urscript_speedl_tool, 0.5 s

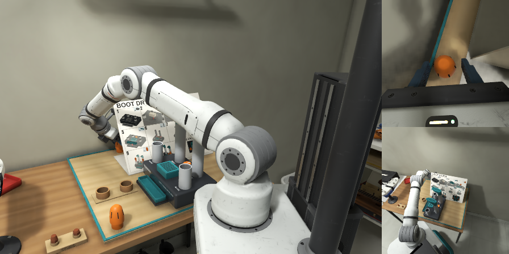R -314 523 1150, 37 78 50, 80 0 -60, 62. Base. Camera 574, 1 35 94, 100 -3 0

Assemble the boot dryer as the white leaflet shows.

speedl(in_tool([-0.001, -0.001, 0.001, 0.00, 0.00, 0.00]), a=5)
rq_move(185)
set_base([0.000, 0.000, 0.000])
